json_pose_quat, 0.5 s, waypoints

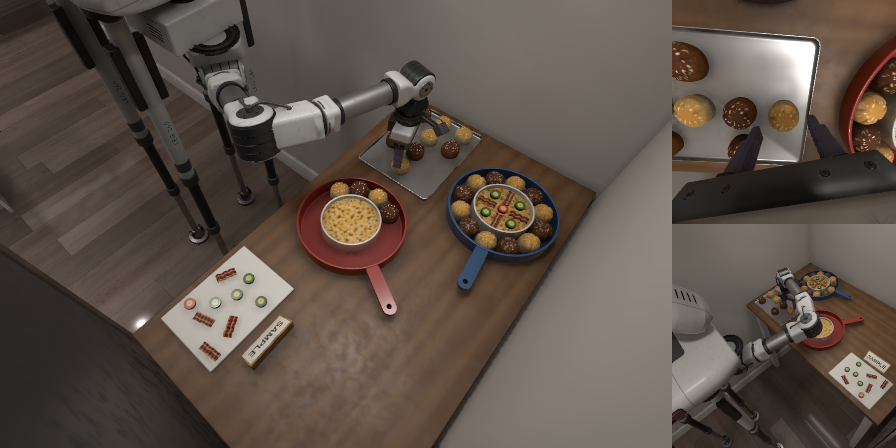R 693 187 67, 1 -1 -100, 29 -96 1, 62. Camera 1032 -456 830, -36 40 -84, 75 66 0
{"arm": {"position": [0.693, 0.187, 0.067], "rotation": [0.004, 0.989, 0.149, 0.006], "gripper": 0.062}}

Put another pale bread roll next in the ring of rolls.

{"arm": {"position": [0.694, 0.187, 0.036], "rotation": [0.001, 0.989, 0.149, 0.007]}}
